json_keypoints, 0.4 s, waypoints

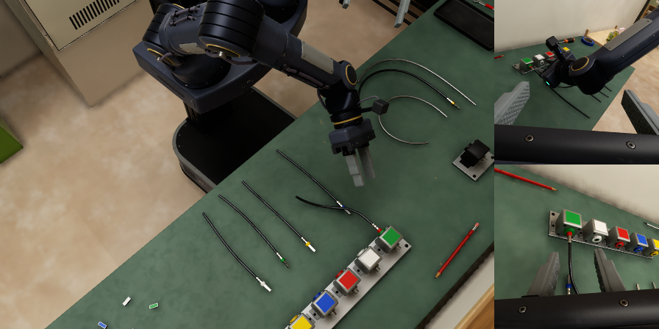R 593 -148 970, 75 -40 -53, -8 -84 53, 41. L 398 94 1149, 39 -89 -24, -85 -45 26, 110. Camera 696 -573 1859, -33 28 -90, 74 68 -5
{"right": {"points": [503.0, -99.4, 1032.9, 595.1, -122.5, 953.6, 590.4, -173.4, 986.0]}, "left": {"points": [351.3, 200.3, 1178.0, 342.9, 64.6, 1165.8, 453.8, 123.2, 1131.4]}}

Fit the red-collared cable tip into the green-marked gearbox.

{"done": true}
